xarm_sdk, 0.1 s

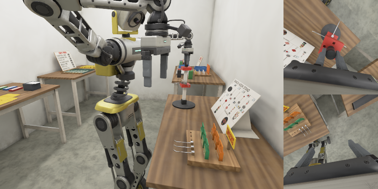R 348 -319 1166, 0 0 -100, 0 -100 0, 110. L 221 622 1094, 0 0 -100, -65 76 0, 30. Base. Camera 541 -782 1277, -44 84 -31, 89 46 -1
right.set_servo_cartesian([348.0, -319.2, 1165.5, 180.0, 0.0, 0.0])
right.set_gripper_position(850)
left.set_servo_cartesian([221.4, 622.0, 1093.5, 179.9, -0.1, -139.3])
left.set_gripper_position(235)
base.move(0.0, 0.0, 0.0)

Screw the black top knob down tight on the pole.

left.set_servo_cartesian([221.5, 621.9, 1093.6, 180.3, 0.1, -139.3])
left.set_gripper_position(359)
base.move(-0.1, 0.0, 0.0)
